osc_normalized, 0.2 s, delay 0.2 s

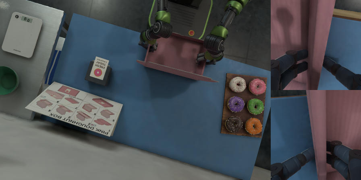R 496 -167 24, 25 12 -96, -3 99 12, 3, tips 0 -8 141, 12 12 144, -12 13 145. L 486 155 22, 25 -19 -95, -3 98 -20, 21, tips 0 18 144, 12 -20 147, -12 -19 146. Base. Camera 792 -157 1377, -3 -1 -100, -28 96 0

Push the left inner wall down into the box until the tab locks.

[-0.010, 0.005, -0.026, -0.002, 0.006, 0.000, 1.00, 0.000, 0.007, -0.008, 0.000, -0.008, -0.005, 0.000, -0.009, -0.004, -0.008, 0.007, 0.001, -0.182, -0.003, 0.001, 0.93, 0.000, -0.009, -0.004, 0.000, 0.009, -0.004, 0.000, 0.008, -0.003, 0.000, 0.000, 0.000]
